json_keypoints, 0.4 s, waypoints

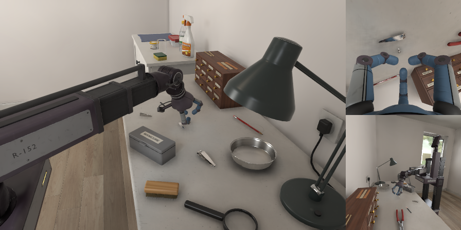R 644 454 36, 42 32 -85, 40 78 49, 24, tips 0 -20 131, 17 10 131, -17 10 131. Camera 360 -426 541, 20 86 -48, 97 -23 -1
{"arm": {"points": [593.3, 415.6, 137.8, 634.8, 437.2, 25.1, 652.3, 471.5, 46.8], "thumb": [0.0, -20.3, 131.4], "index": [17.2, 10.1, 131.3], "middle": [-17.3, 10.1, 131.4]}}

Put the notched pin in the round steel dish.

{"arm": {"points": [633.9, 447.8, 119.4, 632.5, 435.6, -2.1, 655.5, 474.5, 2.2], "thumb": [0.0, -20.2, 132.8], "index": [18.1, 9.8, 133.0], "middle": [-17.7, 9.9, 132.5]}}
